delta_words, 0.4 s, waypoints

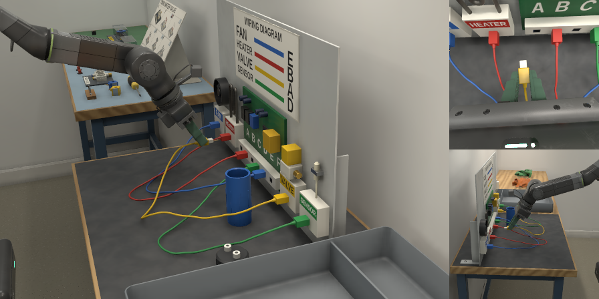R -82 507 1268, 48 86 20, 37 1 -93, 17. Base. Camera 1470, -2 39 92, 100 5 0

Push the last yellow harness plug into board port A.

R right 44 down 21 near 11 cw 4 close 17 B500500500
